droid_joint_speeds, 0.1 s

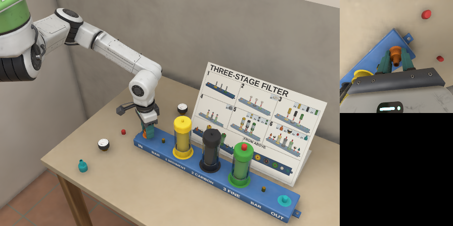R joints -28 76 120 107 -66 -67 -51, 641 -163 49, 0 0 -100, 61 79 0, 29. Torso joints 502. Base. Camera -144 -689 1002, 65 35 -68, 45 -89 -3

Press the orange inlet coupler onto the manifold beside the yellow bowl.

[0.00, 0.00, 0.00, 0.00, 0.00, 0.00, 0.00, 0.52, 0.000, 0.000, 0.000, 0.00]
